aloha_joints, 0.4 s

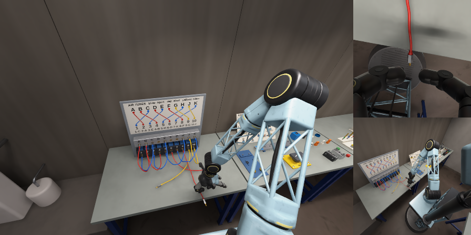R joints 40 43 33 141 -88 21 153, 449 -60 115, 1 1 -100, 19 -98 -1, 18, tips 0 -22 158, 30 125 157, 0 20 160, -30 124 157. Torso joints 685. Base. Head -9 36. Camera 27 190 1003, 80 -12 -58, -15 -99 0
[0.698, 0.742, 0.583, 2.468, -1.536, 0.371, 2.668, 0.12, 0.000, -0.022, 0.158, 0.030, 0.125, 0.157, 0.000, 0.020, 0.160, -0.030, 0.124, 0.157, 0.685, 0.000, 0.000, 0.000, -0.151, 0.621]

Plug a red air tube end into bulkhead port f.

[0.647, 0.866, 0.531, 2.423, -1.761, 0.401, 2.842, 0.12, 0.000, -0.022, 0.157, 0.030, 0.125, 0.157, 0.000, 0.020, 0.160, -0.030, 0.124, 0.157, 0.685, 0.000, 0.000, 0.000, -0.154, 0.622]
